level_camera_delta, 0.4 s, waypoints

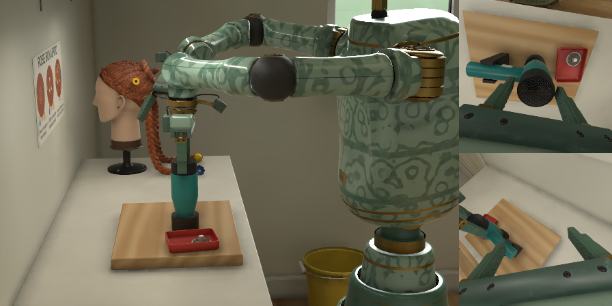R -179 376 1834, -42 72 -55, -79 -1 61, 110. L -108 441 1644, -1 100 -1, -3 -1 -100, 72. Base. Camera 627, 0 25 97, 100 1 0

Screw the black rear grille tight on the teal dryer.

R500500500 L500501500500400500500 B500500500
